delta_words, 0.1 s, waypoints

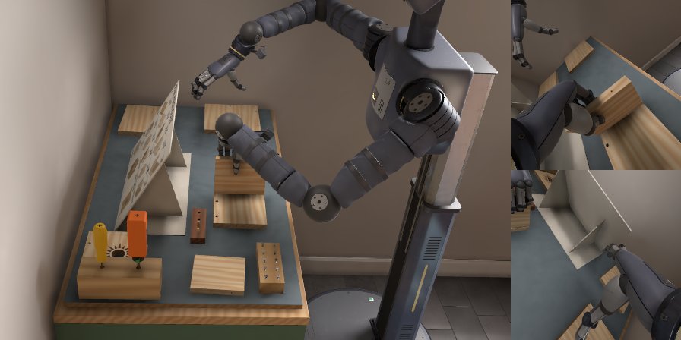R -44 885 1749, 0 100 0, -87 0 -49, 96, tips 15 -36 106, 21 129 107, 4 130 108, -12 131 105, -30 124 85. L 18 965 1465, 3 100 2, -7 2 -100, 11, tips 16 -32 124, 21 -58 125, 6 -57 125, -12 -56 121, -27 -54 109. Base. Camera 1093, 4 55 83, 100 -8 0

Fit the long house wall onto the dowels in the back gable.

R left 1 down 1 tipaway 0t500500500i500499501m500499501r500500500l499501499 L right 1 down 14 tipnear 1 close 11t507445459i497536478m499517491r501506497l501502499 B500500500
